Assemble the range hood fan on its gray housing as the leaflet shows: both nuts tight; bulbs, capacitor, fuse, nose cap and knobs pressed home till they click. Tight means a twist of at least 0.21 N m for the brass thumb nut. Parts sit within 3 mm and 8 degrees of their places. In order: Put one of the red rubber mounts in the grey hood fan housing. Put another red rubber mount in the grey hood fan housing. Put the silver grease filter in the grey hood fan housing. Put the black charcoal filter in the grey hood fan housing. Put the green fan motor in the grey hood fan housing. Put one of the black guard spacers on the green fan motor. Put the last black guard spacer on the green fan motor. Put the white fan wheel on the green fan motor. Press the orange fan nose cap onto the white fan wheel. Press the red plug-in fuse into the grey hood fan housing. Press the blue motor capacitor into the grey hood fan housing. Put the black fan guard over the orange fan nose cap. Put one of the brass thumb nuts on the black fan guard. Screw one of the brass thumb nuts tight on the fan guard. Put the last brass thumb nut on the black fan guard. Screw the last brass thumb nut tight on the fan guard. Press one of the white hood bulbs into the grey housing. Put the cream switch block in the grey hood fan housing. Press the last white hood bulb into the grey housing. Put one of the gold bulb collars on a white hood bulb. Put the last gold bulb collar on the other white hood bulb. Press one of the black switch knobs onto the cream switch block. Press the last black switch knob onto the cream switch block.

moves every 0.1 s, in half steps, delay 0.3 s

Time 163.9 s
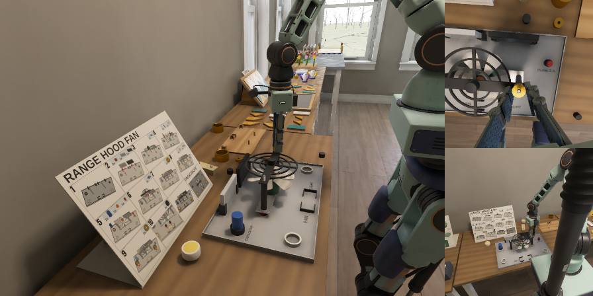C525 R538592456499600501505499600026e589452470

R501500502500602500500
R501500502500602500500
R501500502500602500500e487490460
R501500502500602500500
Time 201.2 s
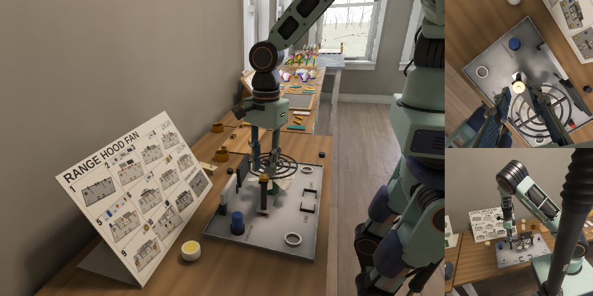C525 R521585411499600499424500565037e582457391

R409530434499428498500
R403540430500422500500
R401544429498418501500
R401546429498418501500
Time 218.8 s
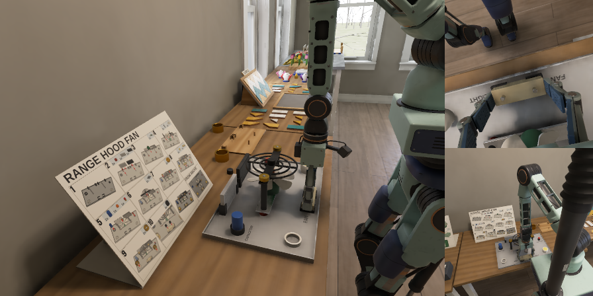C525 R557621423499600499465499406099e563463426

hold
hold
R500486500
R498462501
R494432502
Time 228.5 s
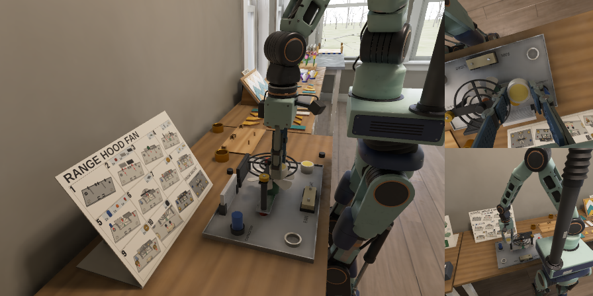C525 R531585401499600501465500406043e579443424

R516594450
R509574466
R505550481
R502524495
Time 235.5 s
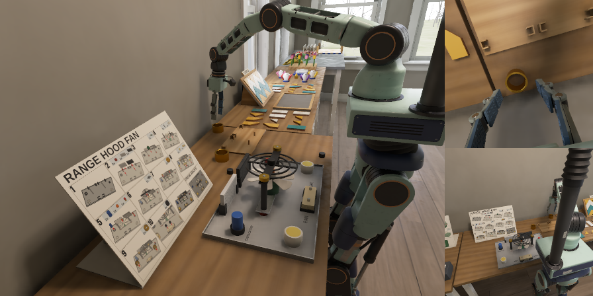C525 R485606578491600502465499406074e544499515

R499504498501500502500
hold
hold
R500506500
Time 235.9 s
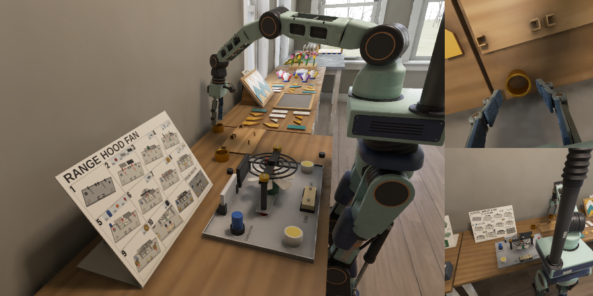C525 R484612578490599504465500406074e544504517

R503518501
R503528501
R501532502
R500528500
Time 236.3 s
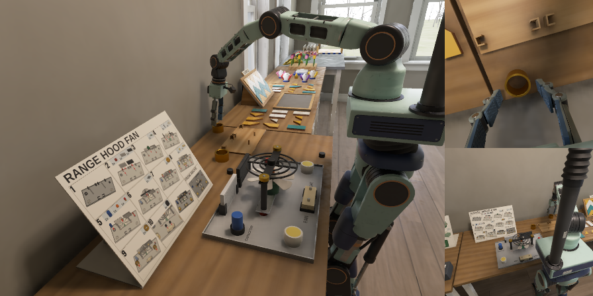C525 R484613578490599504465500406074e544505517

R502522499
R500512500
hold
hold
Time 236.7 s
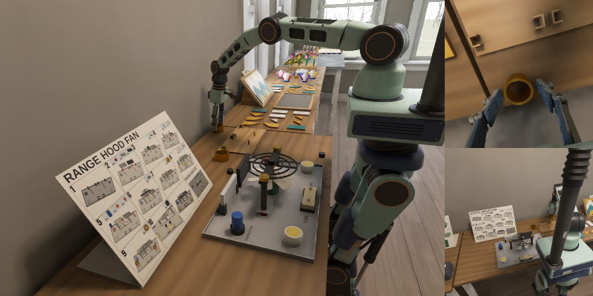C525 R484619578490599504465500406074e544509518

R500500500500500500472
hold
hold
hold
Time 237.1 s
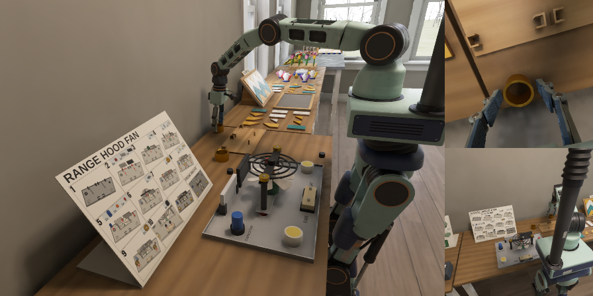C525 R484620578489599504465500406074e544510518

hold
hold
hold
hold
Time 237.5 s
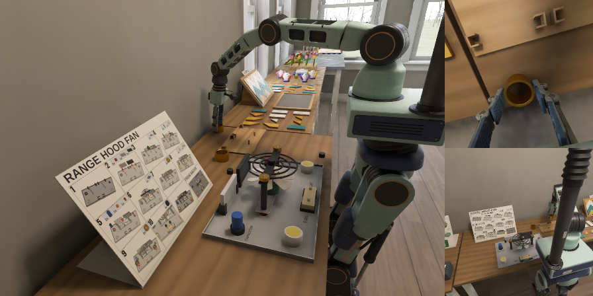C525 R484620578489599504465500406057e544510518

R502476495
R506450482
R516438456e493406464
R528446427e499390451
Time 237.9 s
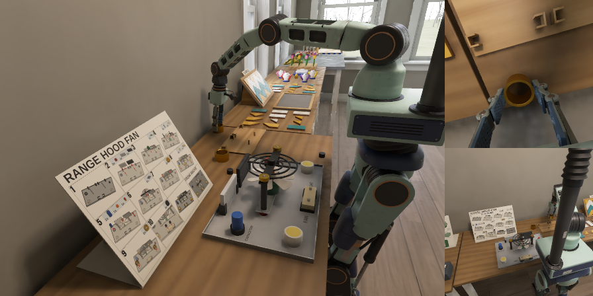C525 R485620578490599504465500406056e544510518

R535454403e506384441
R541462390
R543468385
R542468383
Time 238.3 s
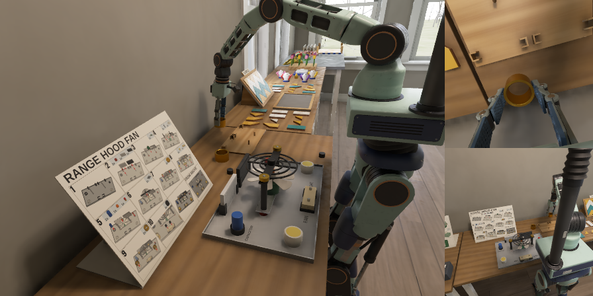C525 R489608567489599505465500406056e544491511

R540468379
R537468382
R538470384
R537468382
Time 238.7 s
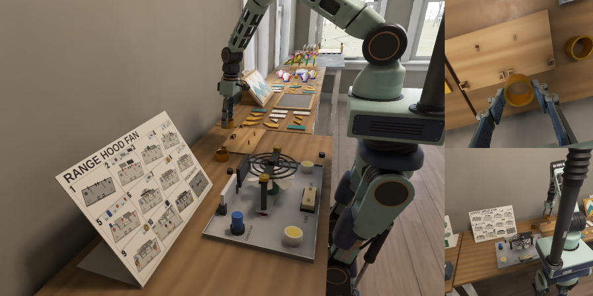C525 R498601541489599505465500406056e547469497

R536468379
R535468381
R535468381
R534468379
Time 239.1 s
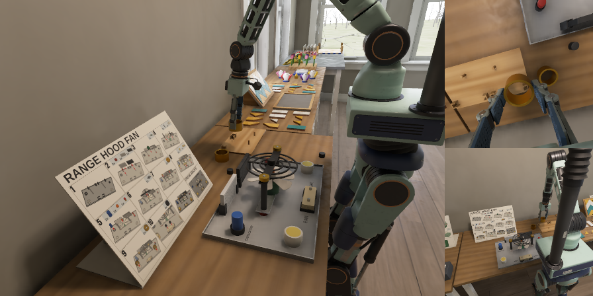C525 R507594516489599504465500406056e554455482

R531470383
R530468381
R530468379
R530468381
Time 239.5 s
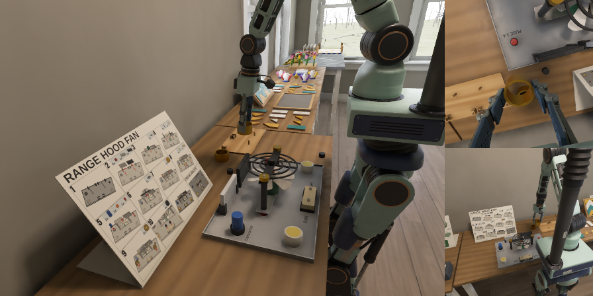C525 R515587490489599504465500406056e562444466

R529474382
R529478377
R526488376
R526496376
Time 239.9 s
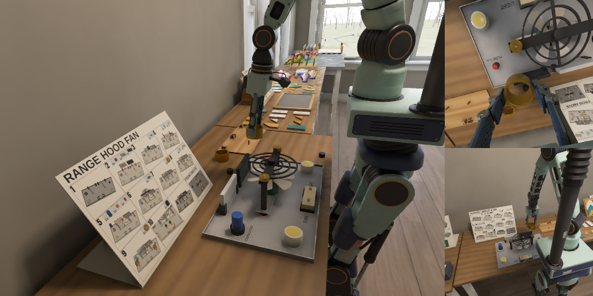C525 R521580464489599504465500406056e574438452

R525498374
R524498375
R524500375e519510447
R522504376e515514442
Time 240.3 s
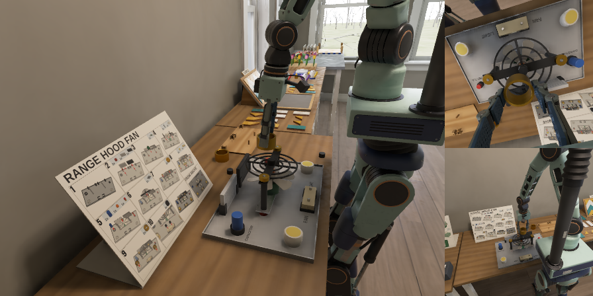C525 R528578437489599504465500406056e583436441

R519520386e502522438
R517542395
R514568403
R513586412
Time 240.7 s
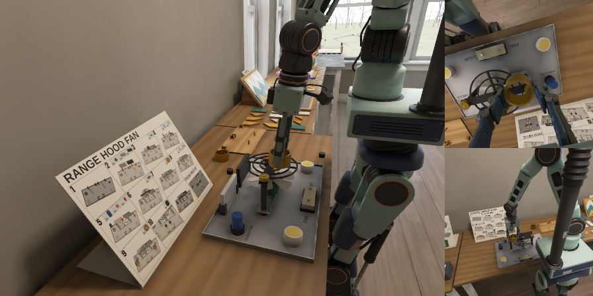C525 R534580407490599504465500406056e588439426

R511592428
R506586443
R502568464
R500550485
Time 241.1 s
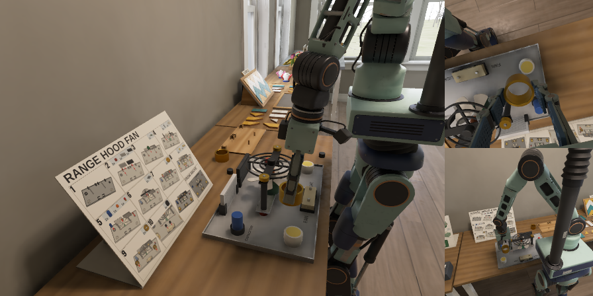C525 R537594389490599504465500406056e584448411

R501526497
R500506500
hold
hold
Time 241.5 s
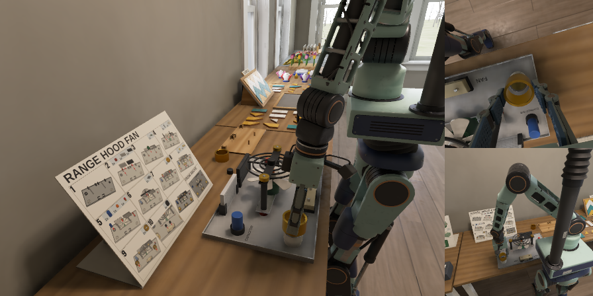C525 R537608383490599503465500406056e578460400

R498502501
R498506501
R500508500
R500510500
R500510500
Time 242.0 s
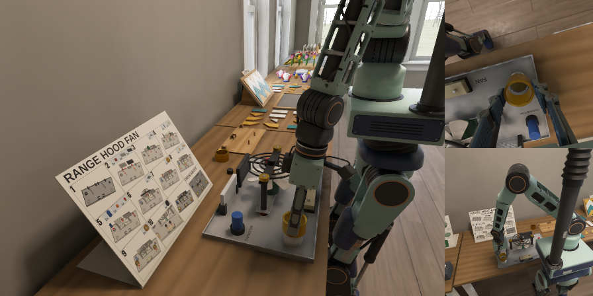C525 R537609383490599503466499406056e577460400

R500510500
R501510502
R501510502
R500510500
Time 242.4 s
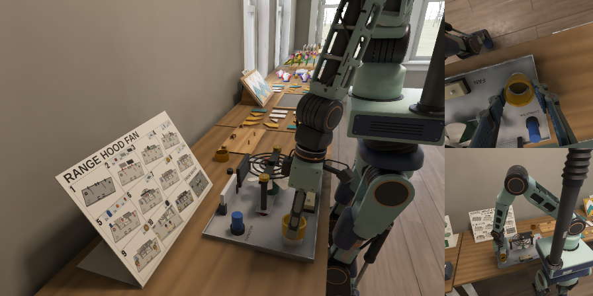C525 R537611383490599503465499406056e577462399

R499510498
R500510500
R500508500
R500508500
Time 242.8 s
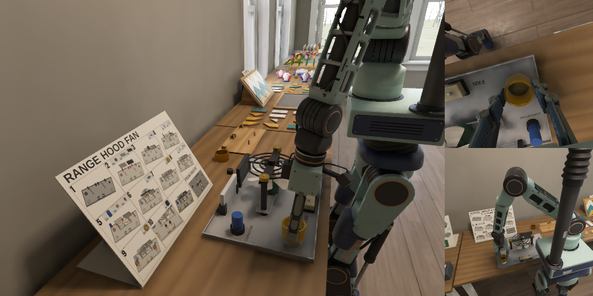C525 R537613383490599503466499406056e575463398

R500510500
R500510500
R500510500
R500510500
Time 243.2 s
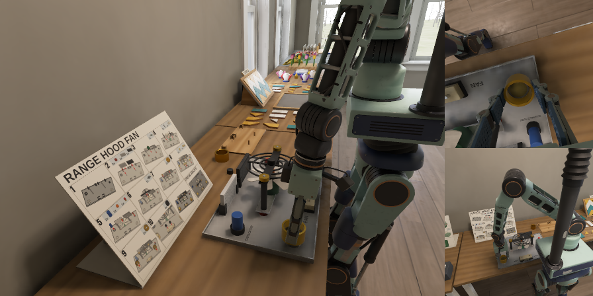C525 R537615383490599503466499406056e574465397

R500510500
R500508500
R500506500
R500504500
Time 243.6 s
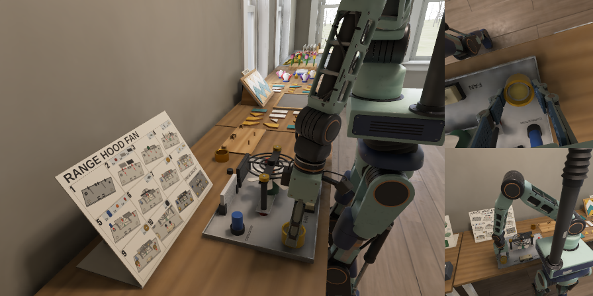C525 R537618383490599503465499406056e573467396

hold
hold
R500500500500500500511
R500496500
R500474500
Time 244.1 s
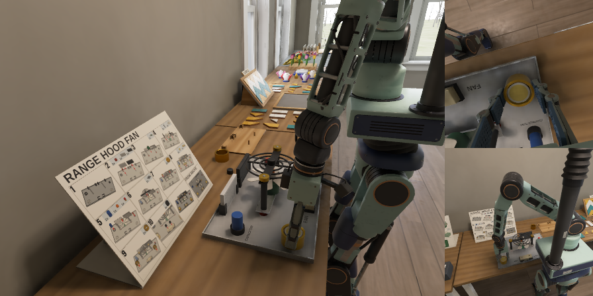C525 R537619383490599503465499406056e573468396

R499448503
R493420514
R487404531
R480400550
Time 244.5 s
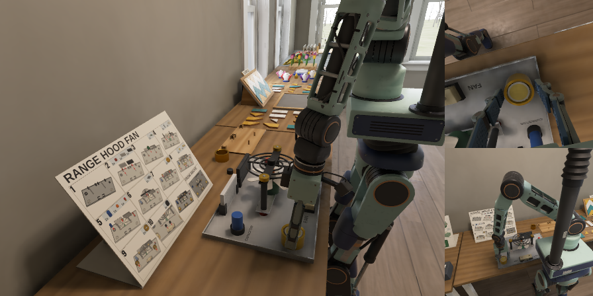C525 R537616383490599503465499406067e574466397

R473406565501500497500
R465418577
R461434583501500497500
R457460594500500496500
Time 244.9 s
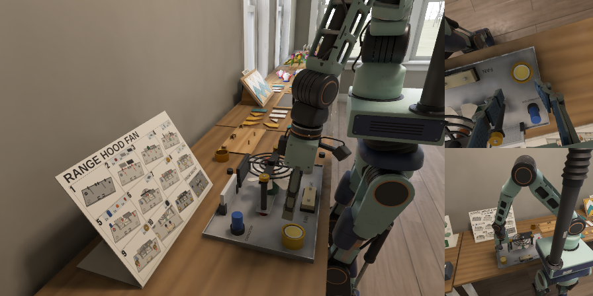C525 R535597389489599502466499406067e580452408

R447480607
R445496612
R444502610501502497500
R443514608
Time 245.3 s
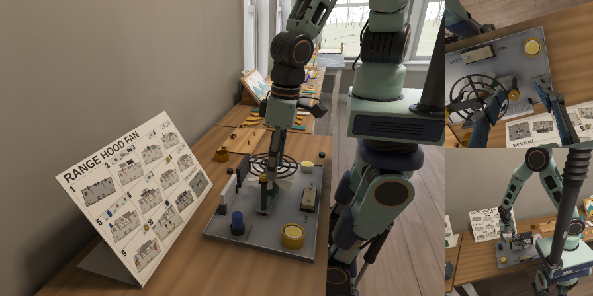C525 R526583407491600502466499406067e580442425

R442526605499500498500
R439530604
R437532604500500500500
R440532599500500500500
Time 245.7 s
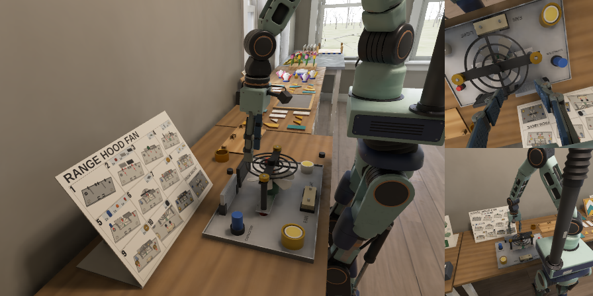C525 R514583431493600502465499406067e570443435

R439532602499500498500
R437532598
R434532601
R433532600500500500500e446556547
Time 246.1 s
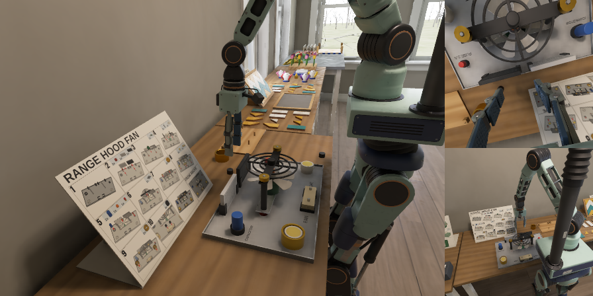C525 R499591456495600501466499406067e552452449

R432532596e448560546
R430532597502500499500e451566553
R430532597e454572556
R428532593500500500500e458580555
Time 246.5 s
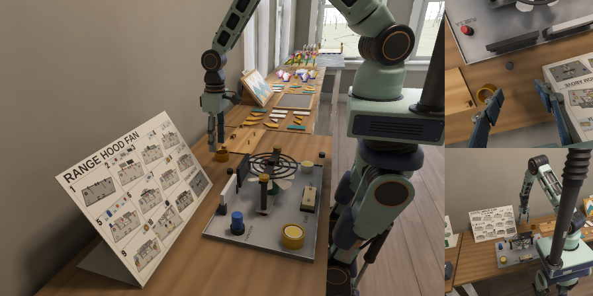C525 R486597475497600500466499406067e543461458

R429532588500500500500
R432530585500500500500
R438526576
R450520558
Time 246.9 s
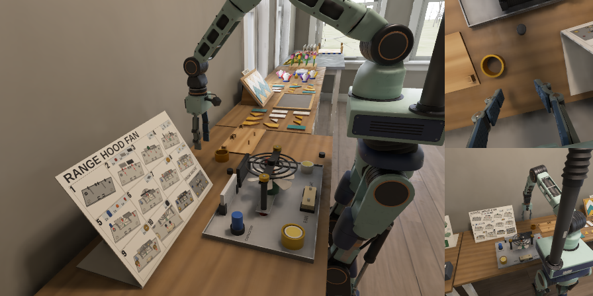C525 R470604496499600500466500406067e533477470

R467514535501500502500
R484504518
hold
hold
